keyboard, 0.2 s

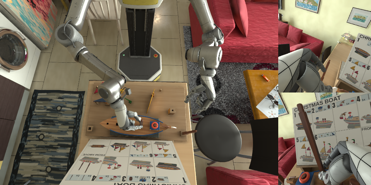R 8 714 84, 72 68 -14, -18 -1 -98, 0, tips 17 38 133, 18 59 136, 7 48 68, -12 47 60. L 245 643 162, -60 64 -48, -63 0 78, 25, tips 14 -22 134, 16 -80 135, 7 -47 80, -11 -44 72. Base. Camera 1767, 0 94 33, 100 0 0

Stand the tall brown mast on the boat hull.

R> r9 thumb 0 -3 1 index 0 3 0 L> f1 s1 x3 thumb 0 5 2 index -1 -5 1 ring 0 0 1
